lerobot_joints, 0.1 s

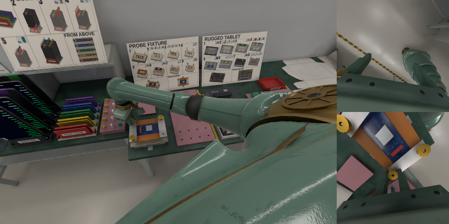R joints 48 16 -49 80 83 -123 -128, 500 -125 77, 0 0 -100, -54 84 0, 24. L joints -3 112 -22 118 114 -62 40, 322 470 199, 0 0 -100, 0 -100 0, 110. Torso joints 371. Base. Head -38 53. Camera 113 -45 623, 47 -37 -80, -62 -79 0
{"right_j1.pos": 47.5, "right_j2.pos": 15.6, "right_j3.pos": -48.8, "right_j4.pos": 79.8, "right_j5.pos": 82.7, "right_j6.pos": -123.4, "right_j7.pos": -127.8, "right_grip.pos": 22, "left_j1.pos": -3.3, "left_j2.pos": 112.3, "left_j3.pos": -22.2, "left_j4.pos": 118.3, "left_j5.pos": 113.9, "left_j6.pos": -61.7, "left_j7.pos": 39.8, "left_grip.pos": 100, "t1.pos": 370.8, "forward.pos": 0.0, "left.pos": 0.0, "turn_left.pos": 0.0, "pan.pos": -38.1, "tilt.pos": 53.4}

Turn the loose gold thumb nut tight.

{"right_j1.pos": 47.6, "right_j2.pos": 15.6, "right_j3.pos": -48.7, "right_j4.pos": 79.7, "right_j5.pos": 82.9, "right_j6.pos": -123.5, "right_j7.pos": -128.0, "right_grip.pos": 0, "left_j1.pos": -3.2, "left_j2.pos": 112.3, "left_j3.pos": -22.2, "left_j4.pos": 118.3, "left_j5.pos": 113.9, "left_j6.pos": -61.7, "left_j7.pos": 39.8, "left_grip.pos": 100, "t1.pos": 370.8, "forward.pos": 0.0, "left.pos": 0.0, "turn_left.pos": 0.0, "pan.pos": -37.9, "tilt.pos": 53.4}
